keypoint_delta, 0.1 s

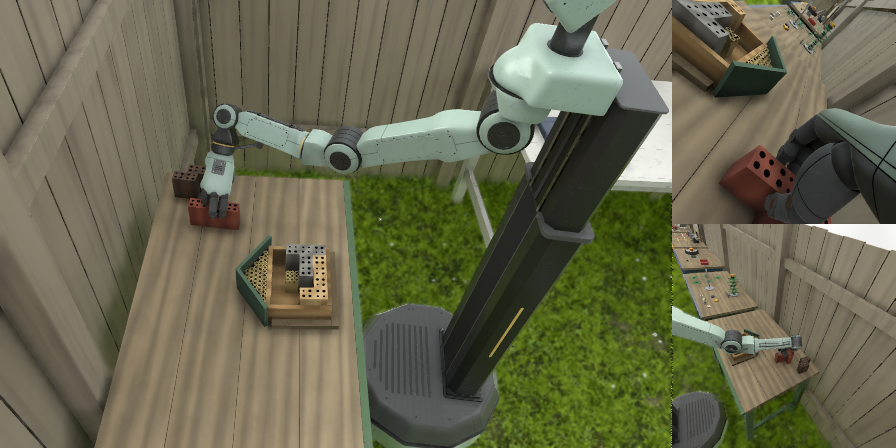R -224 1098 1042, -14 99 1, -6 0 -100, 29, tips 20 31 149, 31 79 150, 8 79 150, -13 49 73. Base. Camera 1174, 8 73 67, 99 -10 0

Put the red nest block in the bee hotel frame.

R497479498500499485501499515t503532489i498483495m499483494r500501497 B500500500
